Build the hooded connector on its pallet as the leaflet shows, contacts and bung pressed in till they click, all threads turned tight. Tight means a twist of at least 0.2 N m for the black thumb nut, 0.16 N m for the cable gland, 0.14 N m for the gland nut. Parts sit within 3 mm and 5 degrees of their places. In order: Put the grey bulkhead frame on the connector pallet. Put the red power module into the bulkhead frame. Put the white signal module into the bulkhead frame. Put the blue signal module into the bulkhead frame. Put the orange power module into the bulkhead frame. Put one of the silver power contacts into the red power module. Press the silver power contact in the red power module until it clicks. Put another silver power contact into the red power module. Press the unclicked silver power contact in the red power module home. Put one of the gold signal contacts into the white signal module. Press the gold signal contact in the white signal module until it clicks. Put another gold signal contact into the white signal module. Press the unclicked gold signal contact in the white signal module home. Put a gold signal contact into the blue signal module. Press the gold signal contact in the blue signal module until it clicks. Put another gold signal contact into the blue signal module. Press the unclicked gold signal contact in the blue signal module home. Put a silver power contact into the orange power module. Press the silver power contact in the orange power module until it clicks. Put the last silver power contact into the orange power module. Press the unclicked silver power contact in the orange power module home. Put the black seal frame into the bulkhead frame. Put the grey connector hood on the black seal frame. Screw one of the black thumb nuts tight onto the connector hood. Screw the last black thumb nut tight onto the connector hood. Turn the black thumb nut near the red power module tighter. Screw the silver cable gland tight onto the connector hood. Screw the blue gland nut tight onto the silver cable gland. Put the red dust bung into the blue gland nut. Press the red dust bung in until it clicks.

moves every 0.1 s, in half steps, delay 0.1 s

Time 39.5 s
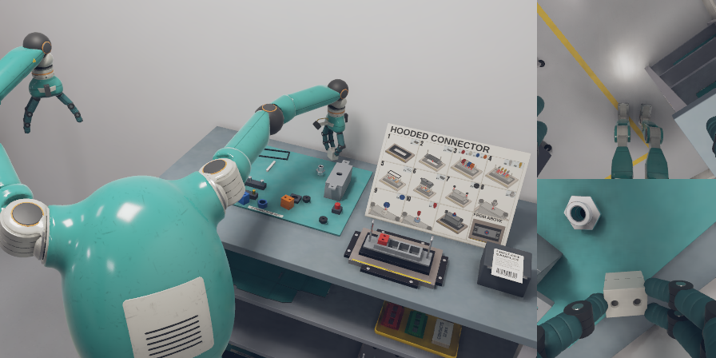C533 R570741664505600508457495590028t500477645i512522646m488522647e511686611 L352691607500600500590500544126t500575645i512426647m488426647e329659541

R501442478500504500500
R502434460500508500500
R504446430499512502500
R506468405499516502500
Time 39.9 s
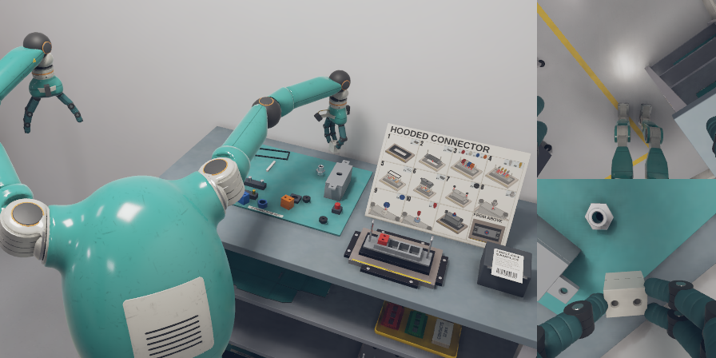C533 R571728658506600508461495592028t500477645i512522646m488522647e505678612 L352691607500600500590500544126t500575645i512426647m488426647e329659541

R505486391499520502500
R504496389497520501500
R504500389497520501500
R506502389497520501500
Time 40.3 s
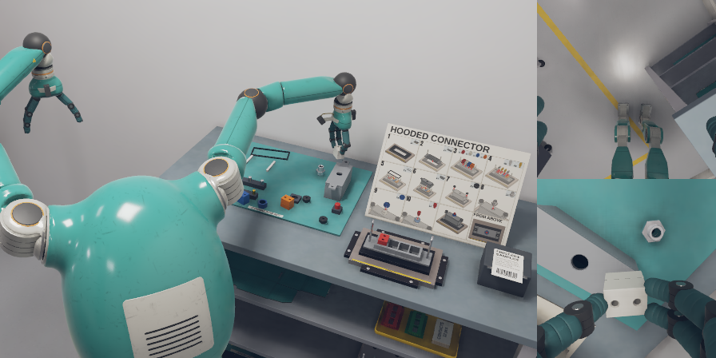C533 R572725638506600507473494596028t500477645i512522646m488522647e497675613 L352691607500600500590500544126t500575645i512426647m488426647e329659541

R511502387497520501500
R515502389498520499500
R523502390500522500500
R529500393499522502500
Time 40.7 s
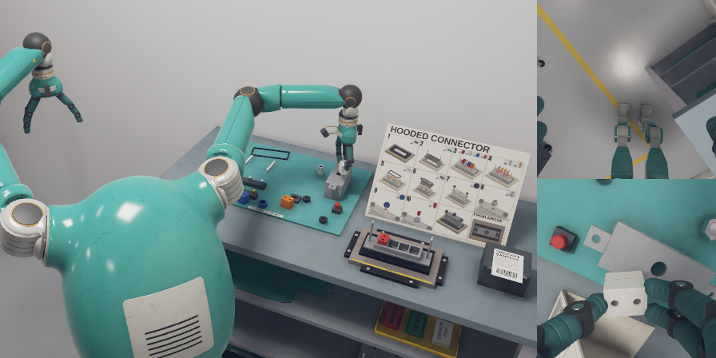C533 R574725614507600506487495599028t500477645i512522646m488522647e496674613 L352691607500600500590500544126t500575645i512426647m488426647e329659541

R537500394497522501500
R542502396497522501500
R546500398500524500500
R548500399500524500500
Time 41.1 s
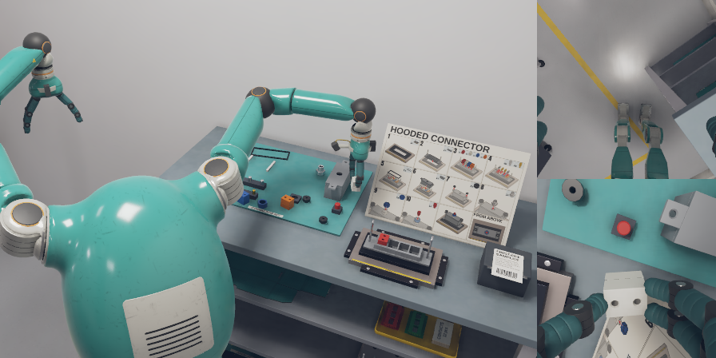C533 R581725591507600505504495600028t500477645i512522646m488522647e506672610 L352691607500600500590500544126t500575645i512426647m488426647e329659541

R548500399500524500500
R546500398498524499500
R545500400498522499500
R545502400500522500500
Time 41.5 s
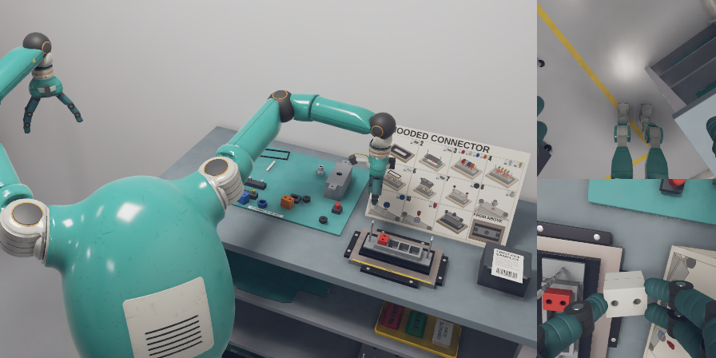C533 R591725569508600504522494597028t500477645i512522646m488522647e522671602 L352691607500600500590500544126t500575645i512426647m488426647e329659541

R543512405500522500500
R537522418501520498500
R527536442501514498500
R517546466500508500500
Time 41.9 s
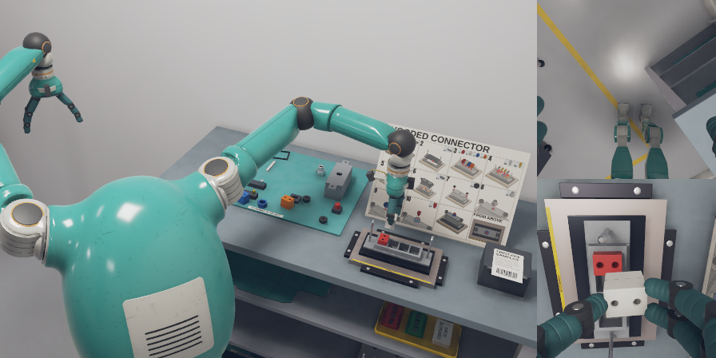C533 R600727549508600503537494593028t500477645i512522646m488522647e536671591 L352691607500600500590500544126t500575645i512426647m488426647e329659541

R506542485
R502530496
R500514500
R499504502
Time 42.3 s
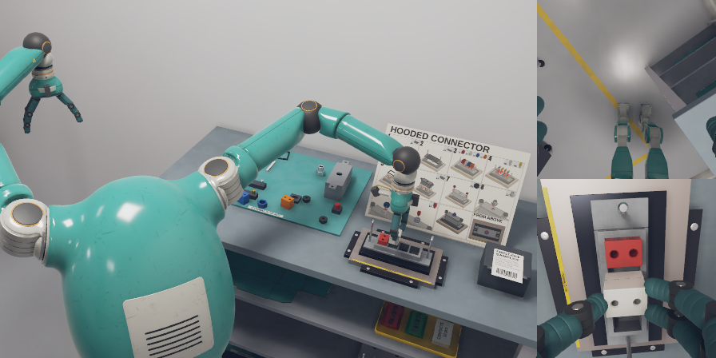C533 R602736544508600503540494591028t500477645i512522646m488522647e539671587 L352691607500600500590500544126t500575645i512426647m488426647e329659541

hold
R500500500t500525490m500478491
hold
R500504500499500497500
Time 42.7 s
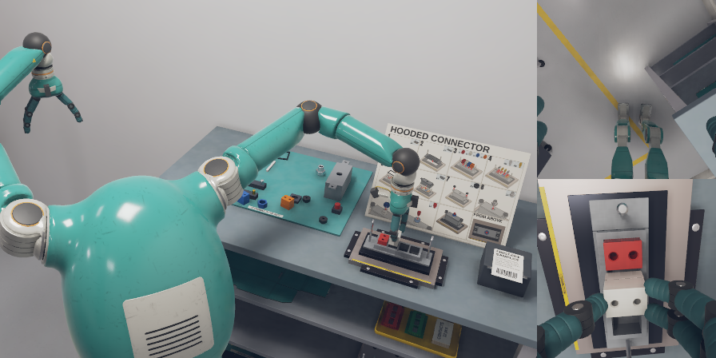C533 R602736544508600503540494591028t500477645i512522646m488522647e539671587 L352691607500600500590500544126t500575645i512426647m488426647e329659541

R499508502
R498510504501500498500
R499510502
R500510500
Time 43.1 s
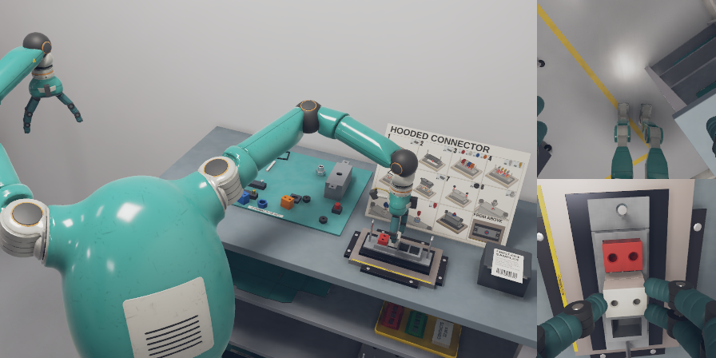C533 R602738544510599503540494591028t500477645i512522646m488521646e538671588 L352691607500600500590500544126t500575645i512426647m488426647e329659541

R500512500
R500512500
R500512500
R500512500
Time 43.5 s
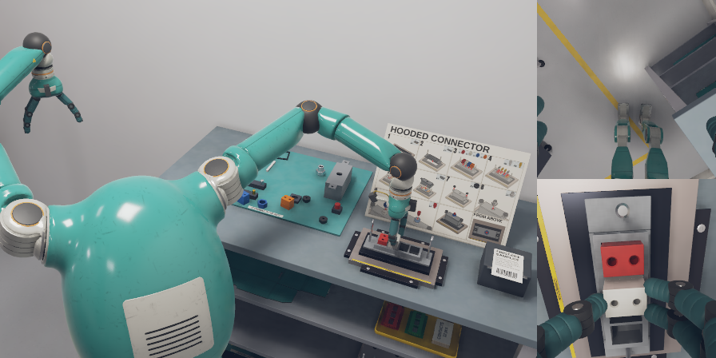C533 R602740544510599503540494591028t500477645i512522646m488521646e539672588 L352691607500600500590500544126t500575645i512426647m488426647e329659541

R500510500
R500510500
R500510500
R500508500
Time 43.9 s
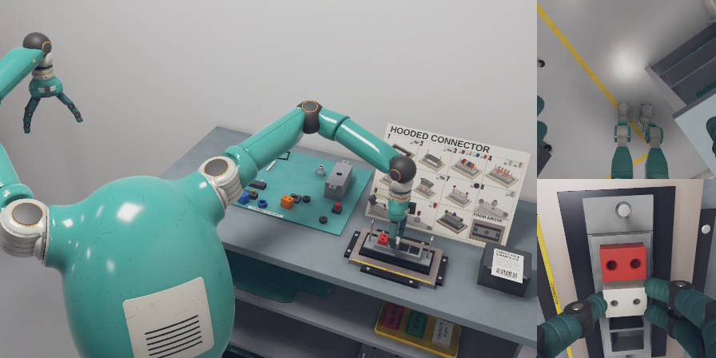C533 R602742544510599503540494591028t500477645i512522646m488521646e539672588 L352691607500600500590500544126t500575645i512426647m488426647e329659541

R500506500
hold
R500504500
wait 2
R500502500t500518494i500485495m500485495
Rt500505499i500496499m500495499
Rt500499500i500501500m500501500
R500502500t500498500i500502500m500502500
Rt500497500i500503500m500503500
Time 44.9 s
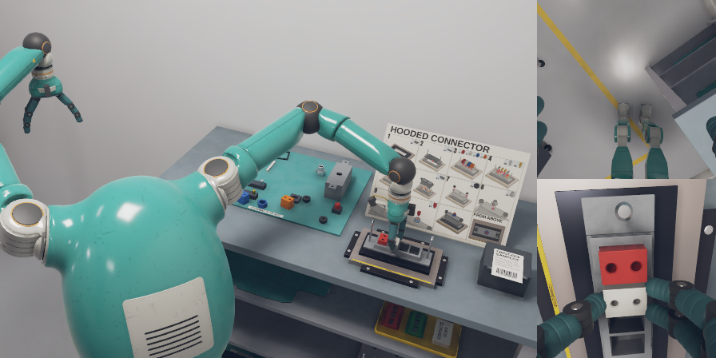C533 R602743544510599503540494591032t500475645i512524646m488524647e539672588 L352691607500600500590500544126t500575645i512426647m488426647e329659541

Rt500496500i500505500m500505500
Rt500495500i500505500m500506500
Rt500497500i500504500m500504500
R497496501
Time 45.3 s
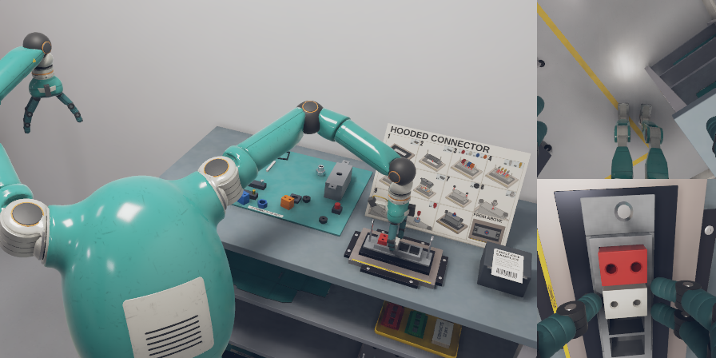C533 R602744544510599503540494591042t500470645i512529647m488529647e539672587 L352691607500600500590500544126t500575645i512426647m488426647e329659541

R491484505500496500500
R484468513498492499500t500496500i500504500m500504500
R471446522497486501500
R458430532497482501500
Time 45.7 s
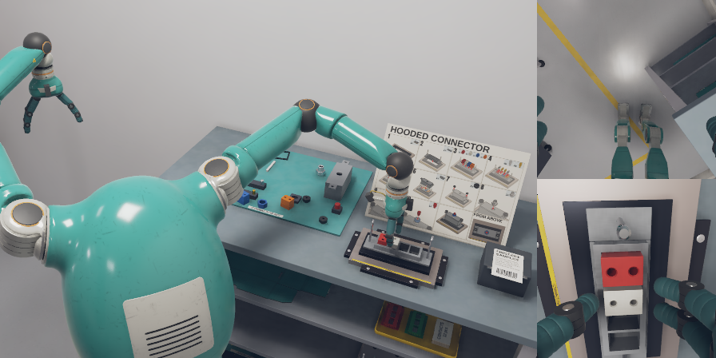C533 R600739546510599502536494593046t500468645i512531647m488531647e537671590 L352691607500600500590500544126t500575645i512426647m488426647e329659541

R442424543497476501500
R430426553497470501500
R419438561497464503500
R413456567498462504500
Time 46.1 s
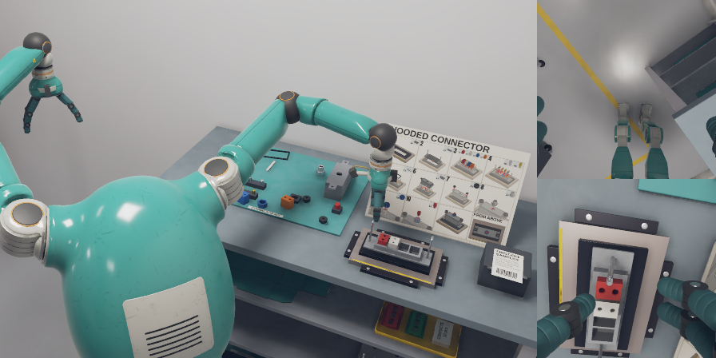C533 R584722558509600502514497599050t500466645i512533647m488533647e521670602 L352691607500600500590500544126t500575645i512426647m488426647e329659541

R406476571498460506500
R404488572496458505500
R401496573497456503500
R401500573497456503500
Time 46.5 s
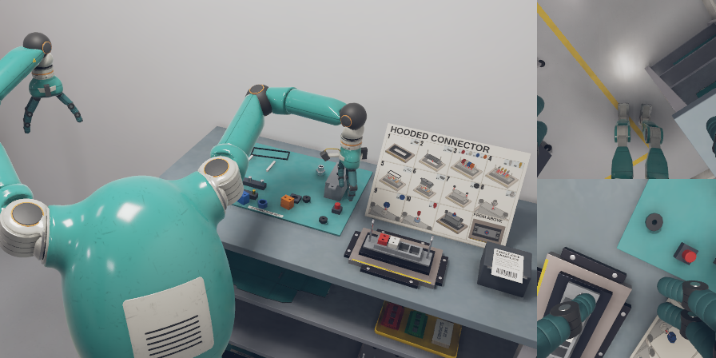C533 R567718571507600502487499599050t500466645i512533647m488533647e505670610 L352691607500600500590500544126t500575645i512426647m488426647e329659541

R403500574497458503500
R403498574498458504500
R404498572498458504500
R402500571497458503500e379498483
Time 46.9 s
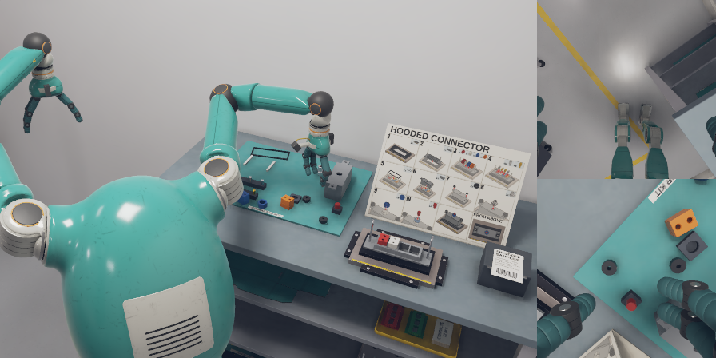C533 R543718589505600501453501588050t500466645i512533647m488533647e472674615 L352691607500600500590500544126t500575645i512426647m488426647e329659541

R401500569497458503500e376486469
R396500564498458504500e384492461
R392500554498458504500e393504456
R389502541498458504500
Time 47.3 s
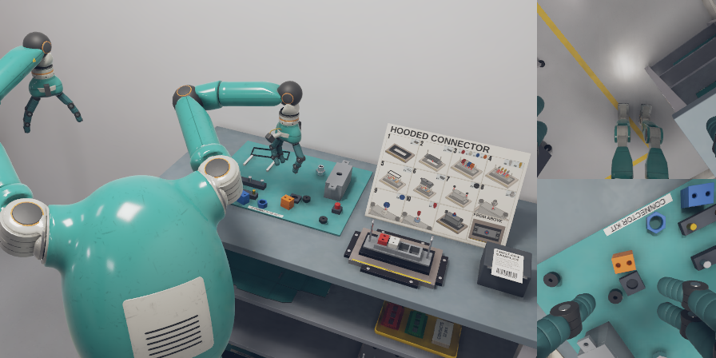C533 R523718602503600500430502572050t500466645i512533647m488533647e452672609 L352691607500600500590500544126t500575645i512426647m488426647e329659540

R385506525500460504500
R388518508500464504500e400508429
R407544499498472504500e417504430
R432564497499478502500
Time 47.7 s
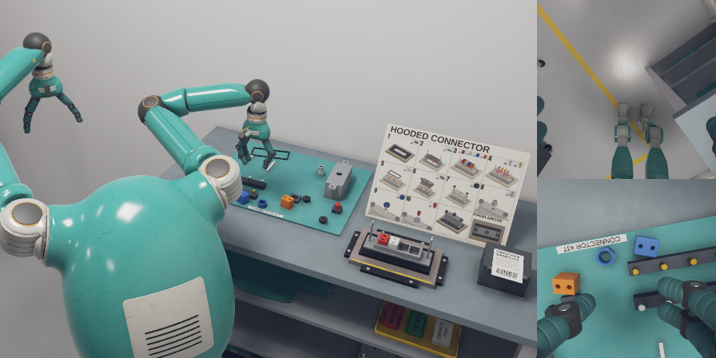C533 R499722606501600500413501549050t500466645i512533647m488533647e429675597 L352691607500600500590500544126t500575645i512426647m488426647e329659541

R460568498499486502500
R476564501499492502500
R487548501
R492530499502498501500
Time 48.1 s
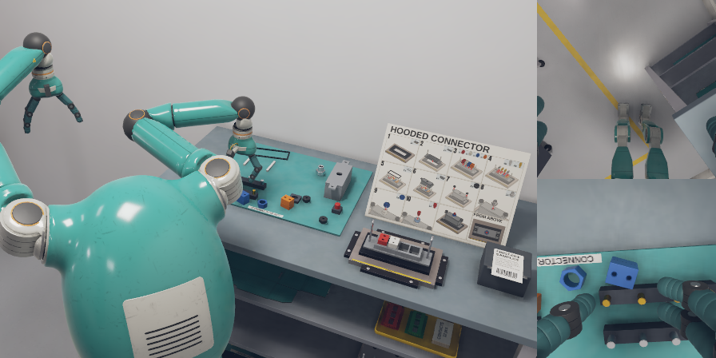C533 R491736606500600499409500541050t500466645i512533647m488533647e419683589 L352691607500600500590500544126t500575645i512426647m488426647e329659541

R496514498
R500504500500500500500
hold
hold
